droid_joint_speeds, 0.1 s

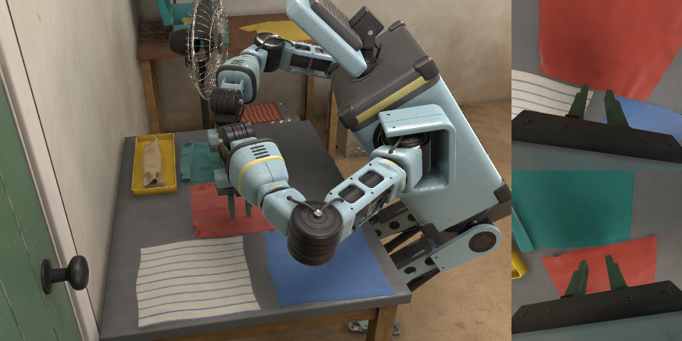R joints 139 6 -101 84 -75 82 -27, 516 35 816, -1 0 -100, -97 -23 1, 31. L joints 116 53 -71 117 89 -102 -12, 474 245 817, 0 0 -100, -97 -25 0, 29. Torso joints 254. Base. Camera 382 1228 1554, 4 -85 -53, -100 -4 -2

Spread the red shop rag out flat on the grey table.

[-0.10, -0.03, -0.06, -0.01, -0.09, -0.09, 0.02, 0.75, -0.12, 0.01, -0.05, 0.04, -0.12, 0.09, 0.01, 0.74, 0.000, 0.000, 0.000, 0.00]
